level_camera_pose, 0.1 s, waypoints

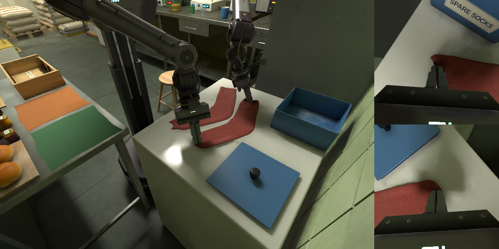R 18 461 432, 16 90 -40, -96 6 -26, 2. L 260 461 669, 39 90 -17, -30 -5 -95, 2. Base. Camera 478, -3 67 74, 100 4 0
R505615358516590460404506474002 L565615417539590483470495405002 B500500500

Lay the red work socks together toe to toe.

R504612359516591461404505473000 L565612418539590483470495405000
